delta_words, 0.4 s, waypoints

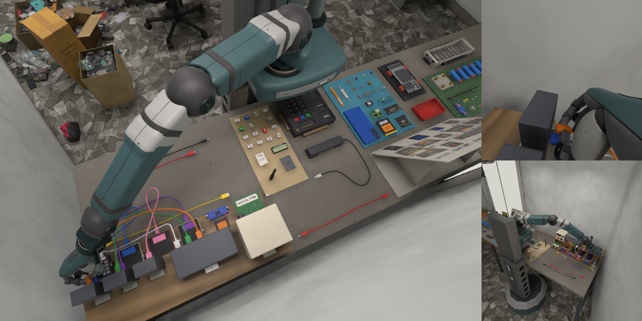R -382 756 -52, 14 86 -49, -98 4 -20, 0, tips 12 39 103, 19 56 108, 7 45 62. Base. Camera 1690, 3 93 38, 100 -3 0

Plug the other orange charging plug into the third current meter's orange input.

R left 3 near 1 tipaway 0t506510496i502485491m500501499 B500500500
